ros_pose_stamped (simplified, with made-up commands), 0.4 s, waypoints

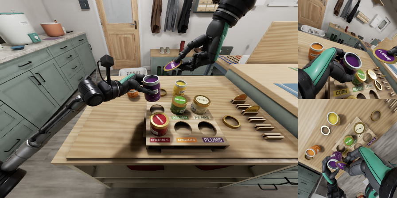R 511 -103 303, 0 86 -51, 1 -51 -86, 0, tips 15 38 124, 23 54 125, 6 53 125, -10 43 56, -22 42 51. L 527 -8 195, 9 -92 -39, -100 -9 -1, 65, tips 14 -8 125, 20 -88 125, 3 -89 126, -13 -86 122, -28 -84 109. Base. Head 0 30. Camera 180 0 434, 75 0 -67, 0 -100 0
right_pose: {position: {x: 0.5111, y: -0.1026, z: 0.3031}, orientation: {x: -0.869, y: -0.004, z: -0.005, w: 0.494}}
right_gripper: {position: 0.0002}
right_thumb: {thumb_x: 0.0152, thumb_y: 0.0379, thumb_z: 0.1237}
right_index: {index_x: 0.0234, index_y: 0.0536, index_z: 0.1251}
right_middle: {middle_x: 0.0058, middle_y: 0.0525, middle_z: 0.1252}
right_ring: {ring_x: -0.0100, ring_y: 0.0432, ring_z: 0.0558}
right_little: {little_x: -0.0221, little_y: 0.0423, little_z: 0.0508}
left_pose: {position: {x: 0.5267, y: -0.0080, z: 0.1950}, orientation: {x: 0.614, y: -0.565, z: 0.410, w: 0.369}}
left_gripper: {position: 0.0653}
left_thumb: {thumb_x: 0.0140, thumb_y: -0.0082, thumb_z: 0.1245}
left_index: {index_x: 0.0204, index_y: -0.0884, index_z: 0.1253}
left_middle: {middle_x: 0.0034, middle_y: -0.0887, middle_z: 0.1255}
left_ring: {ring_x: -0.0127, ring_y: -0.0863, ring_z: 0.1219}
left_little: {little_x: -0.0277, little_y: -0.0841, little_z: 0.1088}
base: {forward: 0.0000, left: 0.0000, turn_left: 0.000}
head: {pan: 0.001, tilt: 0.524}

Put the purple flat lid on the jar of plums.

right_pose: {position: {x: 0.5103, y: -0.1026, z: 0.3037}, orientation: {x: -0.869, y: -0.004, z: -0.005, w: 0.494}}
right_gripper: {position: 0.0000}
right_thumb: {thumb_x: 0.0162, thumb_y: 0.0465, thumb_z: 0.1208}
right_index: {index_x: 0.0224, index_y: 0.0489, index_z: 0.1237}
right_middle: {middle_x: 0.0060, middle_y: 0.0478, middle_z: 0.1220}
right_ring: {ring_x: -0.0103, ring_y: 0.0426, ring_z: 0.0560}
right_little: {little_x: -0.0217, little_y: 0.0423, little_z: 0.0507}
left_pose: {position: {x: 0.5637, y: 0.0850, z: 0.1757}, orientation: {x: 0.669, y: -0.534, z: 0.419, w: 0.303}}
left_gripper: {position: 0.0507}
left_thumb: {thumb_x: 0.0168, thumb_y: -0.0403, thumb_z: 0.1195}
left_index: {index_x: 0.0208, index_y: -0.0699, index_z: 0.1243}
left_middle: {middle_x: 0.0037, middle_y: -0.0788, middle_z: 0.1244}
left_ring: {ring_x: -0.0123, ring_y: -0.0827, ring_z: 0.1219}
left_little: {little_x: -0.0277, little_y: -0.0846, little_z: 0.1090}
